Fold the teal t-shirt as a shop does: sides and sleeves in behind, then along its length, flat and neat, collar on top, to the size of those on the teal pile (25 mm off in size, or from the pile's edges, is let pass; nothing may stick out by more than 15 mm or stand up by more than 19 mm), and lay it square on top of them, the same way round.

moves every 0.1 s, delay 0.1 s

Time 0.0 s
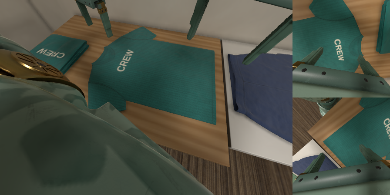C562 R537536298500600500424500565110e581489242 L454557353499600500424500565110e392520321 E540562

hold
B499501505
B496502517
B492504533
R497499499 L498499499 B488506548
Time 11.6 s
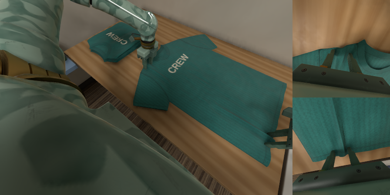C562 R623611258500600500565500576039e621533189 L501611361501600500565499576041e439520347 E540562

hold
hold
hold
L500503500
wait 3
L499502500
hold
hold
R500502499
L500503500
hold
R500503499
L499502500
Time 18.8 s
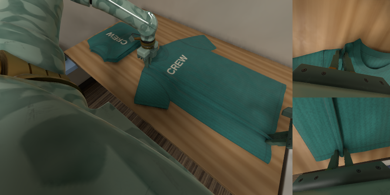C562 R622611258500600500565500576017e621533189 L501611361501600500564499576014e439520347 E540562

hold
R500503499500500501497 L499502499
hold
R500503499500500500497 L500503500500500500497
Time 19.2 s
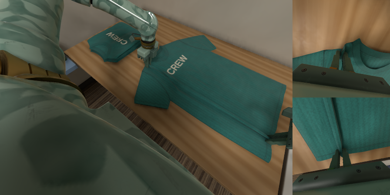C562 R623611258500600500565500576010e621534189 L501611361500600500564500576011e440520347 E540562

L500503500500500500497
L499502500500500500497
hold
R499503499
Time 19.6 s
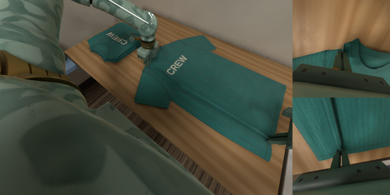C562 R623611258500600501565499576006e621534189 L501611361501600500564499576004e439520347 E540562

L500503499
hold
L499503500499500500490
L499502500
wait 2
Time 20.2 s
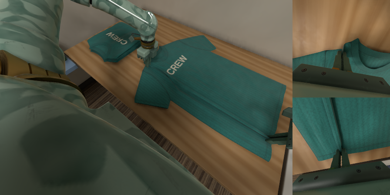C562 R623611258500600501565499576006e621534189 L501611361501600500564500576003e439520347 E540562

L500503499
hold
hold
hold
L499502500
hold
hold
L499503499
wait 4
L499503500500500501500
hold
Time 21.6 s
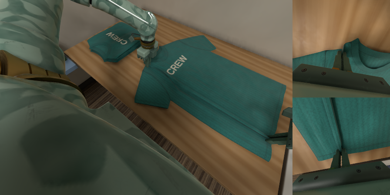C562 R623611258500600501565499576006e621534189 L501611361501600500564499576003e439520347 E540562

hold
hold
hold
hold
hold
L499502500
hold
L499503500
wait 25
R500502499 L499502499
R500501499 L499501499
hold
L500501500
R499501499
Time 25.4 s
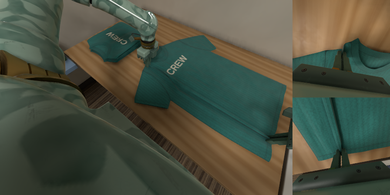C562 R622610257500600500565499576005e621533189 L501611361500600500564500576003e439520347 E540562

hold
hold
R500501499500500500509
hold
hold
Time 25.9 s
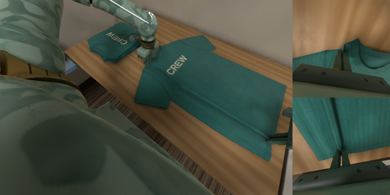C562 R622610257500600501565499576015e621533189 L501611361500600500564500576003e439520347 E540562

R500501500
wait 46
R500501500500500500493
R500501500500500500493
R500502499500500500495
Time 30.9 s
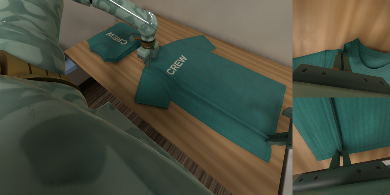C562 R622610258500600501565499576006e621533189 L501611361500600500564500576003e440520347 E540562

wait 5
R500503499
hold
R499502499
hold
hold
hold
hold
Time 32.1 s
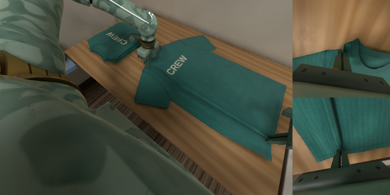C562 R623611258500600501565499576004e621534189 L501611361500600500564500576003e440520347 E540562

hold
hold
hold
R500503499
hold
R500502499
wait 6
R500503499
hold
hold
R500502499
hold
hold
hold
hold
hold
R500503499
hold
hold
R500502499
hold
hold
hold
hold
R500503499
hold
hold
R500502499
hold
hold
hold
hold
hold
R500503499
hold
hold
E492494
E468477
E434454
E403432
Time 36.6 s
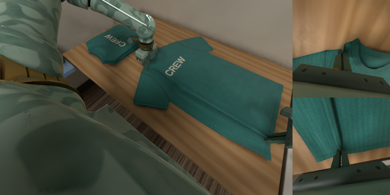C561 R622611262500600501562499578004e622534193 L496612360500600500562500579003e435520344 E538561

E384420
E384419
E403433
E438456
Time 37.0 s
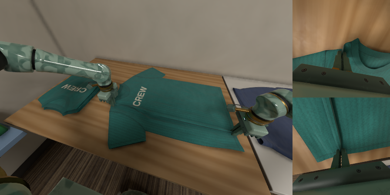C543 R598617308500600501523499597004e628540246 L442617343500600500522500598003e394526303 E512543

hold
hold
hold
hold
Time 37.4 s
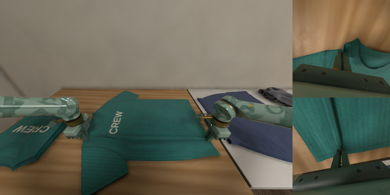C535 R579620326500600501502499600004e622543272 L420620328500600500501500600003e381529278 E500534

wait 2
R500499499 L500497499
R500496499501500500500 L500494499501500500500
R500490499502500500500 L500489500502500500500
R501484500503500500500 L499484499503500500500
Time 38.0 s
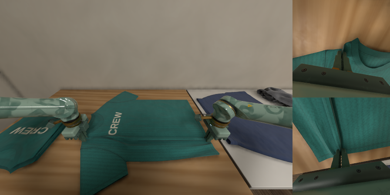C535 R579619326500600501501499600004e622542271 L419619327500600501500499600003e381528276 E500534

R501481500503500500500 L499481499503500500500
R500480499503500500500 L500480499503500500500
R500479499503500500500 L500479500504500500500e494496490
R501479499503500499500 L499479499504500500500
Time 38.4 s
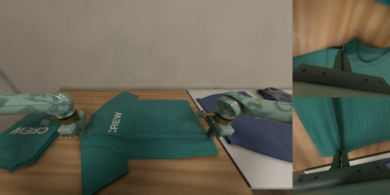C534 R579612326500600505501495600004e623540269 L419612327500600505501495600003e379525273 E500534

R500480500504500499500 L499479499503500500500
R500479500504500500500 L500478500503501500500
R501480499503500500500 L500479499504500500500
R501479500503500500500 L500480499504500500500
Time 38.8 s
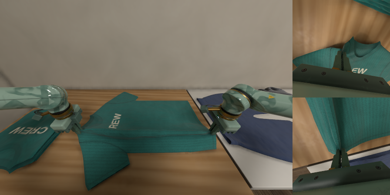C534 R579602325500599511501489599004e625537266 L419602327501599511501489599003e376522268 E500534

R500479500504500500500 L500480500504500500500
R500480499503500500500 L500480500503500501500
R501481499503500500500 L500480499503500501500
R500483500503500500500 L500482500503500500500
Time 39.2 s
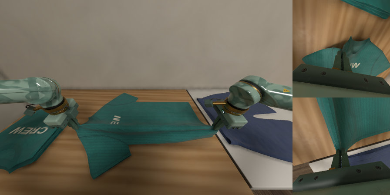C534 R579594325500599516501484599004e626534263 L419593327500599516501484599003e375519264 E500534

R500487500 L499487500502500500500
R500491499501500499500 L499491499502500500500
hold
R500498500501500500500 L500498499
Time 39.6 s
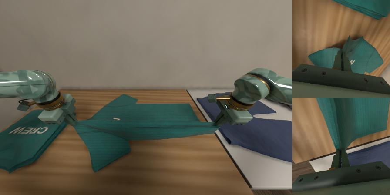C534 R579588325500598519501481598004e627533262 L419587327500598520501480598003e374517261 E500534

hold
hold
hold
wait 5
R501497499 L500497500
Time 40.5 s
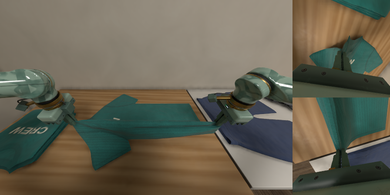C534 R579588325500598519501481598004e627533261 L419587327500598520501480598003e374517261 E500534

R501494499501500500500 L500494500501500500500
R500492499502500500500 L500492500502500500500
R500490499502500500500 L499490499502500500500
R500488499502500500500 L499488499502500500500e497501495
